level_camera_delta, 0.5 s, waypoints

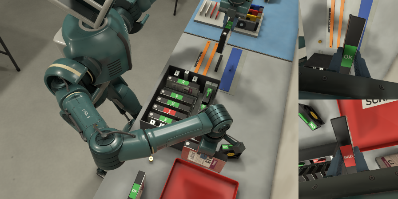R 181 822 378, 0 100 0, -39 0 -92, 26. L 335 746 919, 0 100 0, 89 0 -46, 26. Base. Camera 1017, -1 81 58, 100 1 0

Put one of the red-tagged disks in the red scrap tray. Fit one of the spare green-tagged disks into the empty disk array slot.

R507588455500500500474 L499498500500500500475 B500500500
